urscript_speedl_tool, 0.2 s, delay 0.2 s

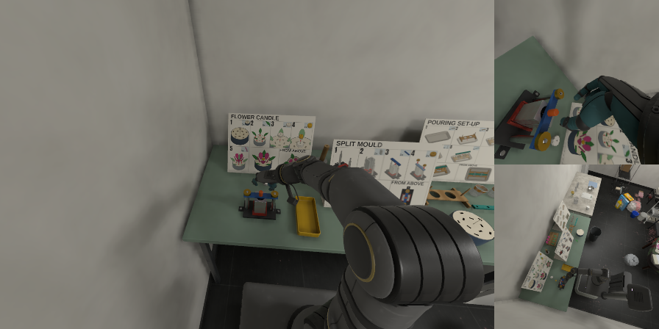R 59 524 432, 0 95 32, -94 -11 33, 27, tips 13 12 105, 13 66 105, 5 37 60. Base. Camera 715, 0 69 72, 100 0 0

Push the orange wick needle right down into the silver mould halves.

speedl(in_tool([0.008, -0.005, -0.029, -0.03, 0.02, 0.00]), a=5)
rq_move(169)
set_thumb([0.000, 0.000, 0.000])
set_index([0.000, 0.000, 0.000])
set_middle([0.000, 0.000, 0.006])
set_base([0.000, 0.000, 0.00])
